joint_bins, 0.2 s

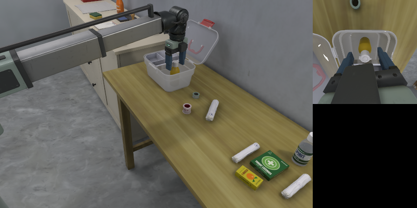R joints -50 95 227 227 0 -95 84, 658 732 114, 0 0 -100, -56 -83 0, 74. Camera 820 -204 608, -21 77 -61, 97 26 0

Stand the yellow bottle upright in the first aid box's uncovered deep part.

128 138 130 130 128 118 128 255
